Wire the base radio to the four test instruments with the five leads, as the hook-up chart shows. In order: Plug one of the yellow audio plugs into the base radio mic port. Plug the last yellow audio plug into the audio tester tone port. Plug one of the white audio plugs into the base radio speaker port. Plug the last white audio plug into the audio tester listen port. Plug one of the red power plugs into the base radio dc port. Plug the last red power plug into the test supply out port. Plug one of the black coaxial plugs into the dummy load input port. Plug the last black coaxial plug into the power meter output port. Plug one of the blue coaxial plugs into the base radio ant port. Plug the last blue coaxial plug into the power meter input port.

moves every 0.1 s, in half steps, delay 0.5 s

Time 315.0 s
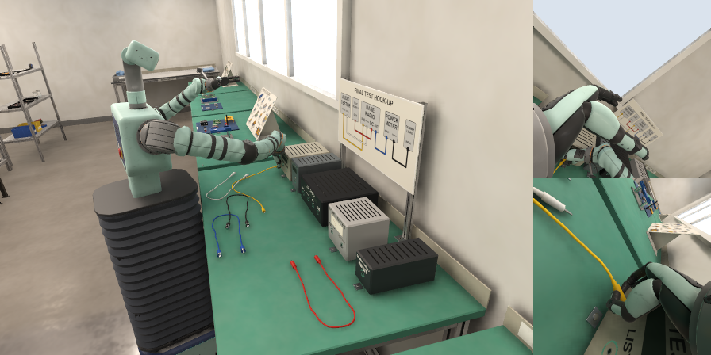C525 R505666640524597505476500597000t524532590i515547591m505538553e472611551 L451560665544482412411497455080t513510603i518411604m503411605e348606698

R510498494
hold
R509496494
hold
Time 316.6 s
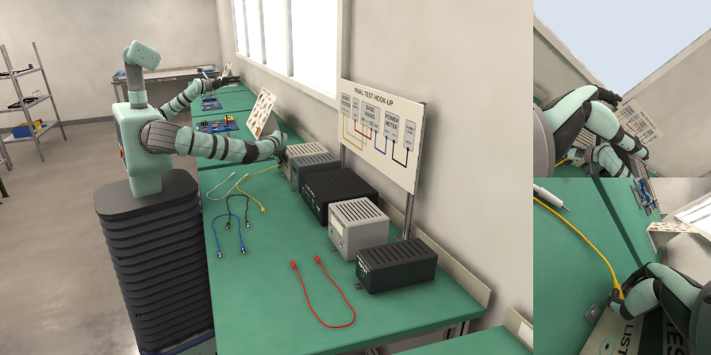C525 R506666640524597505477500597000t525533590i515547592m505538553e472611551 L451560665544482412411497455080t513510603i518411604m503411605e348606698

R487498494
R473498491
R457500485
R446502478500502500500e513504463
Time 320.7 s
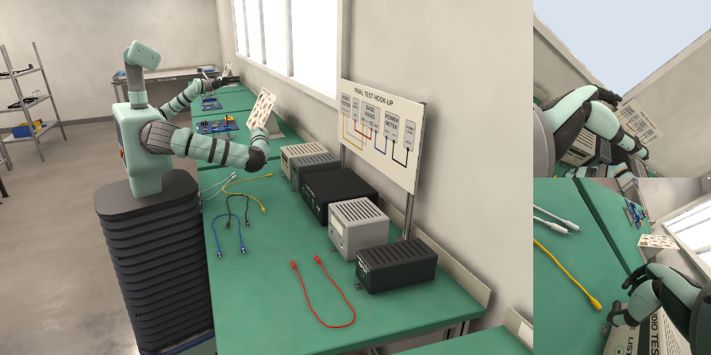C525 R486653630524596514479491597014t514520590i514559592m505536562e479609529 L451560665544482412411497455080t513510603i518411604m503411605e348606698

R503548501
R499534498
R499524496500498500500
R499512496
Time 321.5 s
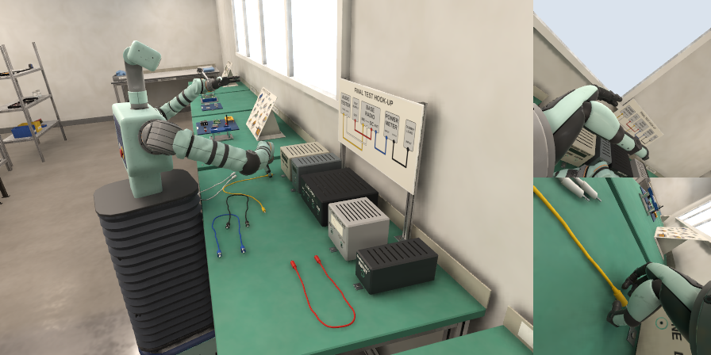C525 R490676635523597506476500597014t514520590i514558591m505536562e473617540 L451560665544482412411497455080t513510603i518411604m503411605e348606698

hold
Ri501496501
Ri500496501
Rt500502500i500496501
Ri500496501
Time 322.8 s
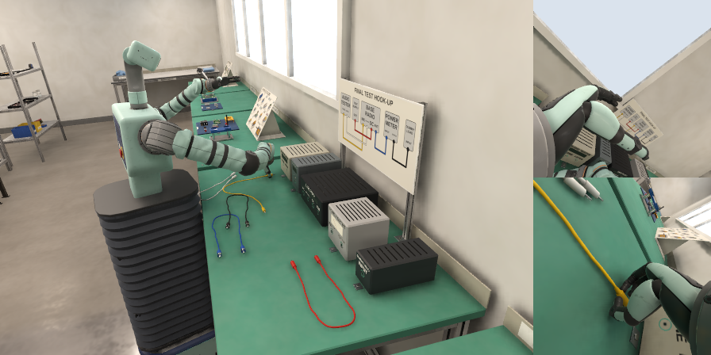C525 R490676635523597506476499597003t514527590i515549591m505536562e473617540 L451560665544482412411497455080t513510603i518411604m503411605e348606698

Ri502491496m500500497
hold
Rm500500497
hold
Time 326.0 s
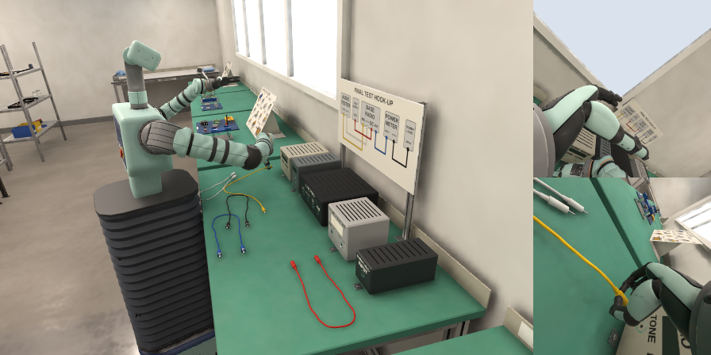C525 R494665638522597506474500597002t515528590i516548591m506538552e475612543 L451560665544482412411497455080t513510603i518411604m503411605e348606698

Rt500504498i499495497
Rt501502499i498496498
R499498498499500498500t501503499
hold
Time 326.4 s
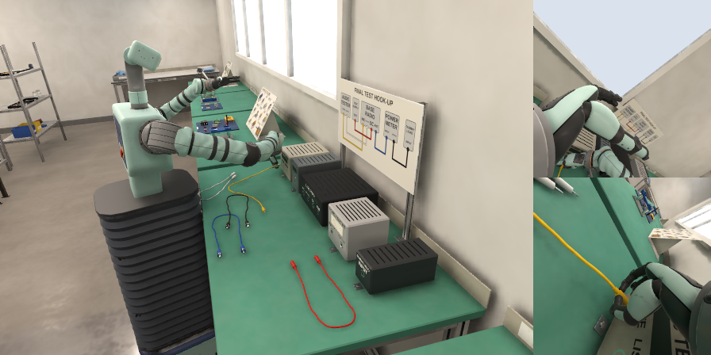C525 R500666639521597507473499596001t515529590i518548591m506538552e474611547 L451560665544482412411497455080t513510603i518411604m503411605e348606698

R497496497
hold
hold
R499496496500506500500
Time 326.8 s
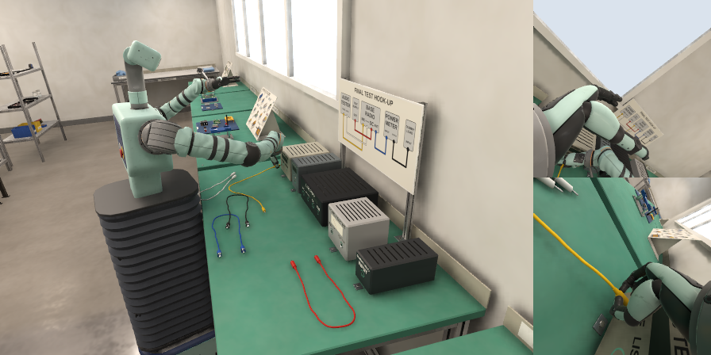C525 R500666639522597506473500596002t515528590i516548591m506538552e474611547 L451560665544482412411497455080t513510603i518411604m503411605e348606698

R500496496500510500500
R501496497
R503496497500502500500
R504496499
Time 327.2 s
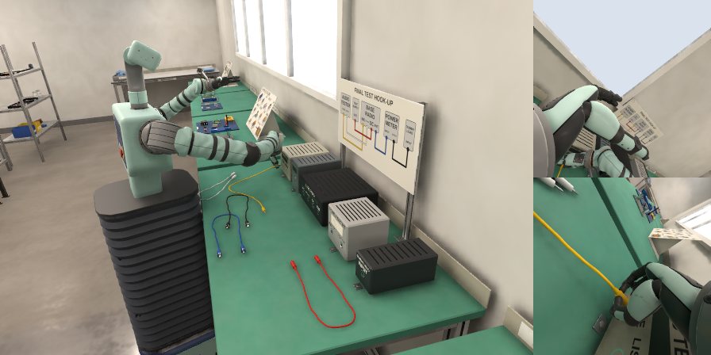C525 R500666639522597506473500596002t515528590i516548591m506538552e474611547 L451560665544482412411497455080t513510603i518411604m503411605e348606698

R504498499
R504498499
hold
R503496497
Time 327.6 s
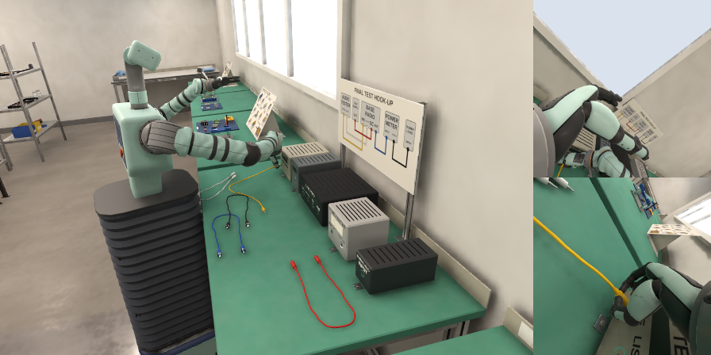C525 R501666639522597505477500597002t515528590i516548591m506538552e474611547 L451560665544482412411497455080t513510603i518411604m503411605e348606698

R506496498t501505498
R506496500
R506496500i501495497
Rt499506497i501494496
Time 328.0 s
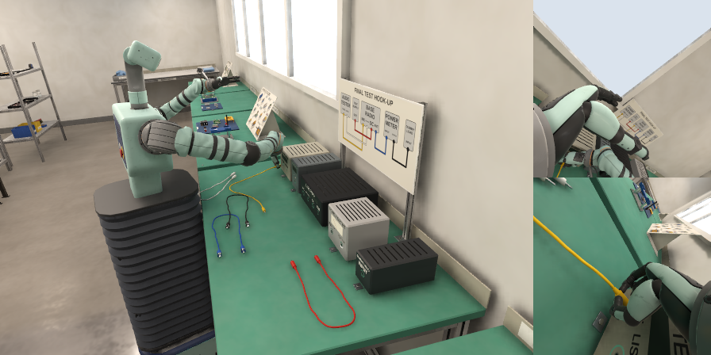C525 R501666640522597505477500597002t515528590i516547591m506538552e474611548 L451560665544482412411497455080t513510603i518411604m503411605e348606698

Rt499507497i501493496
Rt499508496i501492495
Rt499509496i501491495
R503498497t499512494i501489493m500500501
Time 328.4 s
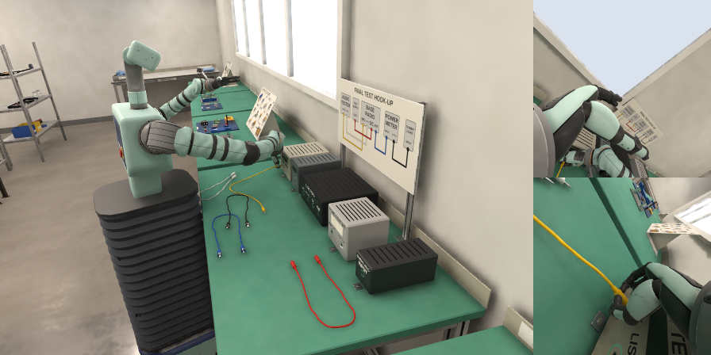C525 R502666640522597505477500597002t517528590i516548591m506538552e474611549 L451560665544482412411497455080t513510603i518411604m503411605e348606698

R505500496t500516491i503485490
R507500495t500517491i503484489
R509498494t500518490i502483488
R510494494
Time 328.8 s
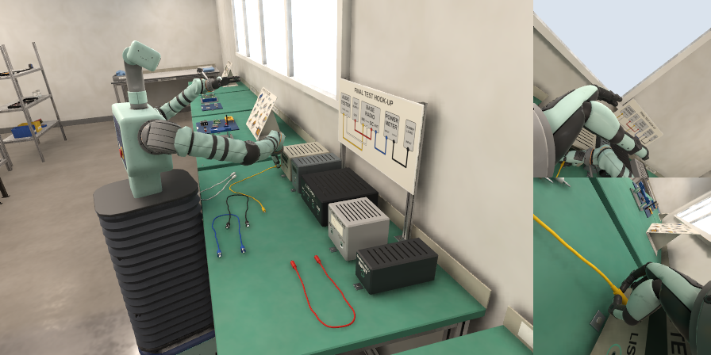C525 R502666640522597505477500597001t517528590i516547591m506538552e474611549 L451560665544482412411497455080t513510603i518411604m503411605e348606698

R511492496
R514492497
R514496499
R515498500
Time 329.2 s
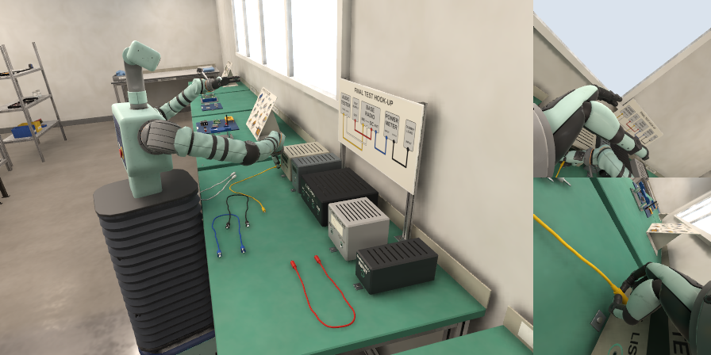C525 R503666640522597505477500597001t518529590i516548591m506538553e473611549 L450560665544482412411497455080t513510603i518411604m503411605e348606698

R516500498
R519498493
R518496491
R520494492
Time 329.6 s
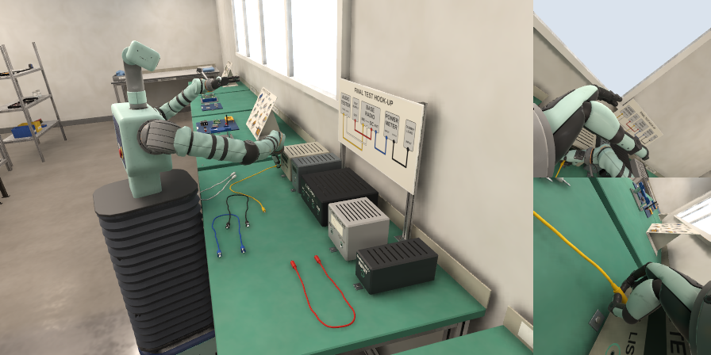C525 R503666640522597505477500597000t519530590i516548591m506538553e473611550 L450560665544482412411497455080t513510603i518411604m503411605e348606698

R521492494
R520492496
R520494496
R520498496
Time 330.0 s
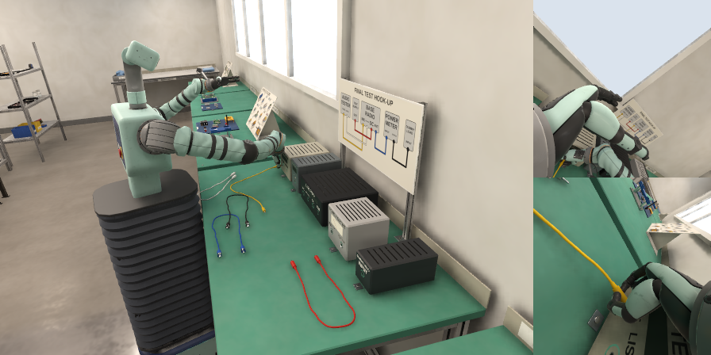C525 R504666641522597505477500597000t521531590i516548591m506538553e473611551 L450560665544482412411497455080t513510603i518411604m503411605e348606698

R521500494
R520500492
R518496491
hold
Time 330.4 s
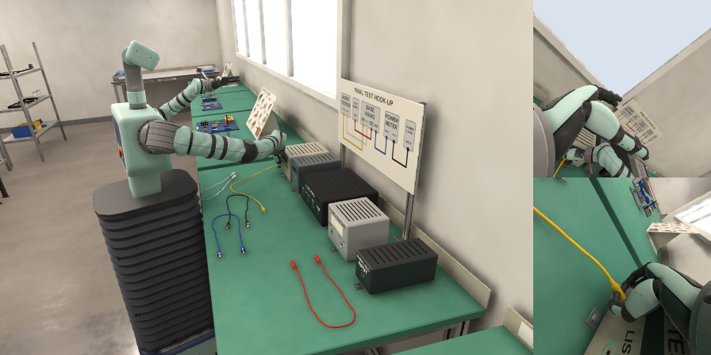C525 R504666641522597505477500597000t522531590i516548591m506538553e472610552 L450560665544482412411497455080t513510603i518411604m503411605e348606698

R509494494
hold
hold
hold
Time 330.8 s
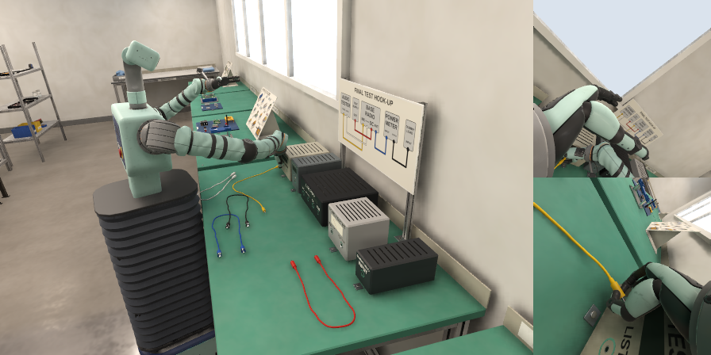C525 R506666641523597505477500597000t524532590i515548591m506538553e472610553 L451560665544482412411497455080t513510603i518411604m503411605e348606698

R497494493
R480494488
R459500484
R440502479502500499500e515504455
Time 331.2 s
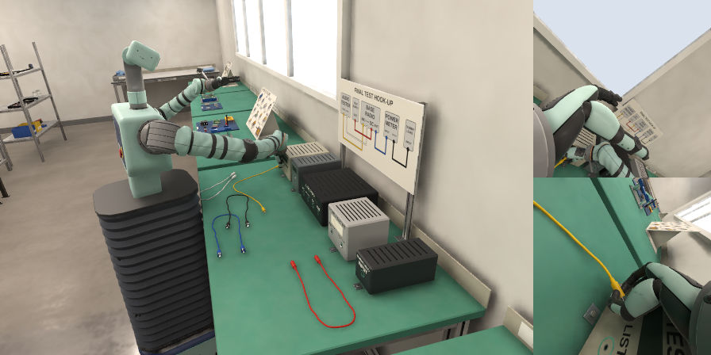C525 R506666641523597505477500597000t524532590i515548591m505538553e472610552 L450560665544482412411497455080t513510603i518411604m503411605e348606698

R427508469
R426516465500500500500
R445526470
R469532482500500500500
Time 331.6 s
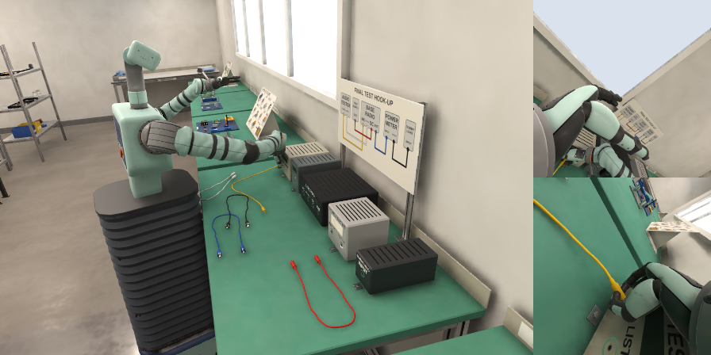C525 R502666639523597505478500597000t520531590i515548591m506538553e474611547 L451560665544482412410497456080t513510603i518411604m503411605e348606698

R486530491t500517489i504483488m500500499
R494522496t499512493i502488493
R497510497t500504498i501495498m500501500
Rt500499500i499500500m500500501
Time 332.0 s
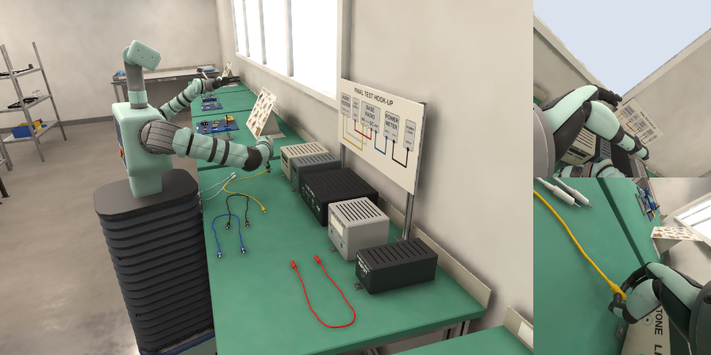C525 R488670633524597506478500598000t518530590i515548591m506538553e476614537 L450560665544482412410497455080t513510603i518411604m503411605e348606698

Rt500499500i499501500
Rt500499500i499502500
Rt500498500i500502500
Rt500494501i500506499m500500501
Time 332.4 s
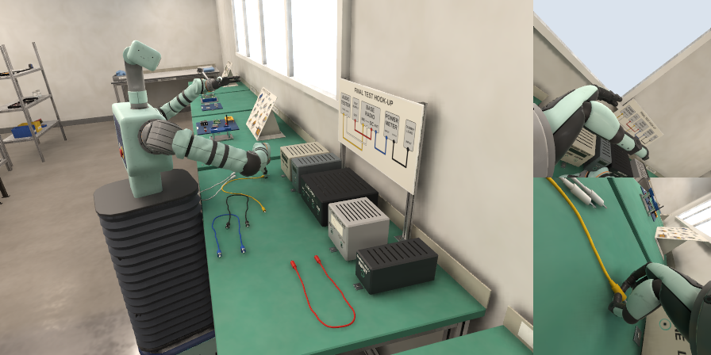C525 R487675633524597506478500598000t518530590i516548592m506538552e474617537 L451560665544482412411497455080t513510603i518411604m503411605e348606698

Rt497490500i499510499m500499504
Rt497492500i499511499m500499506
Rt496494500i499505500m500499506
Rt498499500m500500505
Ri500498501
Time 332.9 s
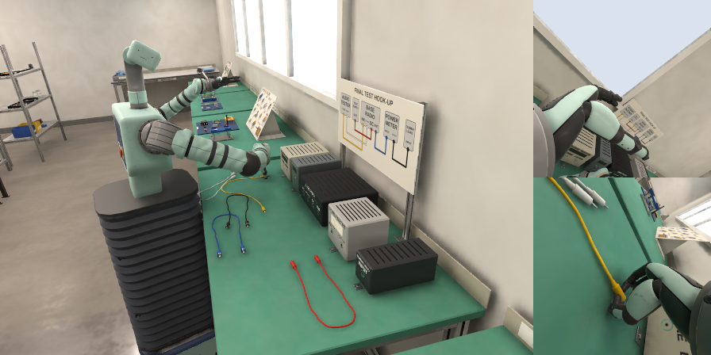C525 R487675632524597505478500598004t518527590i515551592m506538553e474617537 L451560665544482412411497455080t513510603i518411604m503411605e348606698

hold
Rt500501500
R499492498m500500501
R500472496
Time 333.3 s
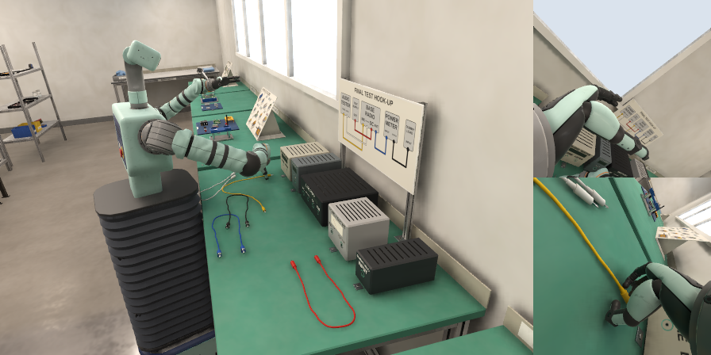C525 R487675632524597505478500598017t515519590i514561591m506536560e474617537 L451560665544482412411497455080t513510603i518411604m503411605e348606698

R500448496
R499424492504500500500
R497414488509500501500
R497426488511500500500
